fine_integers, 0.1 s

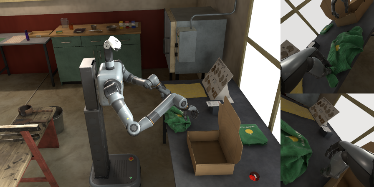R 611 -226 141, 5 4 -100, 82 56 6, 42, tips 17 18 124, 26 76 124, 6 76 124, -15 76 121. L 479 98 88, 9 -4 -100, -91 40 -9, 0, tips 15 -39 124, 24 -54 126, 6 -55 124, -13 -48 121. Base. Camera 273 -1769 1210, 0 88 -48, 100 -2 -4
61077,-22648,14137,14549,27543,846,4189,1721,1784,12364,2620,7610,12441,560,7637,12427,-1516,7568,12083,47911,9771,8806,-16905,25844,-1230,0,1549,-3917,12376,2407,-5400,12595,560,-5463,12407,-1262,-4773,12107,0,0,0

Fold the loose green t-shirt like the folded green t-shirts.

61078,-22643,14140,14549,27540,837,4185,1718,1795,12365,2633,7615,12439,560,7691,12478,-1569,7569,12080,47927,11474,8593,-16621,26041,-1233,0,2203,-7317,10620,2204,-3073,11486,560,-4607,11994,-1225,-4757,12096,25,0,3
